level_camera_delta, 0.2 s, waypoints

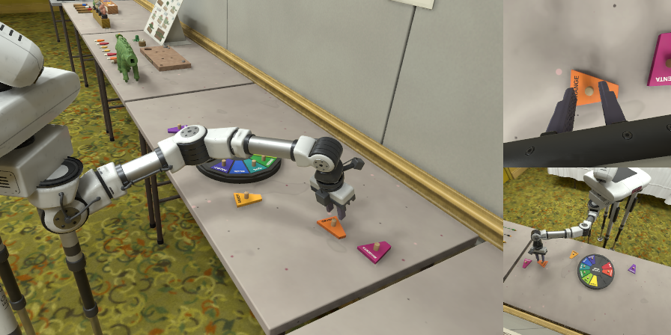R 256 653 843, 29 93 24, 63 0 -77, 31. Base. Camera 715, 2 53 85, 100 -4 0

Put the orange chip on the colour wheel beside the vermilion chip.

R500517500501500501500
